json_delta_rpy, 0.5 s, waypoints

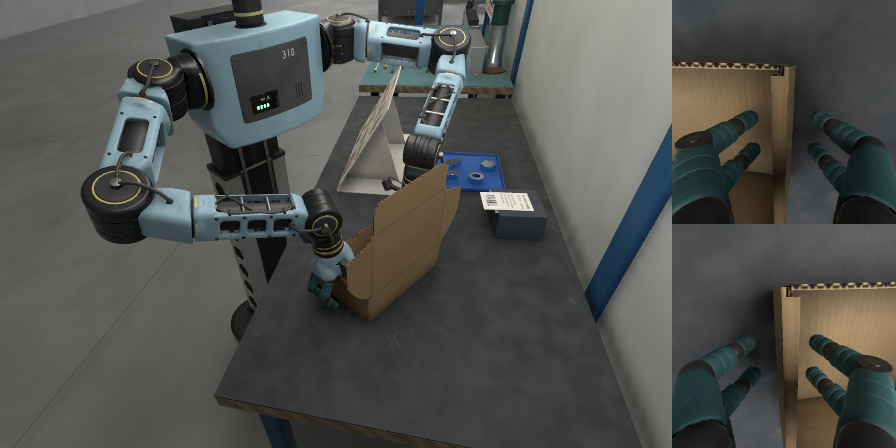R 425 -121 830, 0 14 -99, 1 99 14, 49, tips 19 -34 131, 19 32 130, -19 31 130, -19 -33 131. L 424 106 834, 0 -14 -99, 0 99 -14, 49, tips 19 33 131, 19 -32 130, -19 -33 131, -19 33 131. Base. Camera 844 -472 1435, -60 51 -62, 68 73 -6

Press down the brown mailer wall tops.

{"right": {"position": {"x": 3.8, "y": -37.2, "z": 53.9}, "rotation": {"roll": 0.6, "pitch": 0.0, "yaw": 0.0}, "grip": 0.48, "thumb": {"thumb_x": 0.0, "thumb_y": -1.3, "thumb_z": -0.1}, "index": {"index_x": 0.0, "index_y": 4.0, "index_z": 1.0}, "middle": {"middle_x": 0.0, "middle_y": 4.9, "middle_z": 0.6}, "ring": {"ring_x": 0.0, "ring_y": -3.5, "ring_z": -0.1}}, "left": {"position": {"x": 7.7, "y": 34.7, "z": 50.5}, "rotation": {"roll": -1.9, "pitch": 0.0, "yaw": -0.9}, "grip": 0.50, "thumb": {"thumb_x": 0.0, "thumb_y": 3.0, "thumb_z": 0.0}, "index": {"index_x": 0.0, "index_y": -3.2, "index_z": -0.1}, "middle": {"middle_x": 0.0, "middle_y": -3.2, "middle_z": -0.1}, "ring": {"ring_x": 0.0, "ring_y": 2.8, "ring_z": -0.1}}}
